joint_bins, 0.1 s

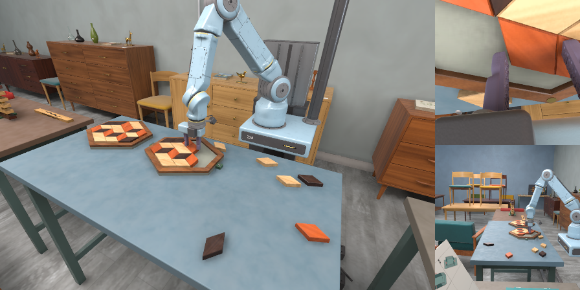R joints 39 37 12 127 -31 21 -9, 413 -194 41, 0 0 -100, 0 -100 0, 47. Torso joints 539. Base. Camera 1046 224 469, -78 -40 -49, -47 88 2

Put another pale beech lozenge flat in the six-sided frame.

127 125 128 129 131 130 131 165 128 128 128 128
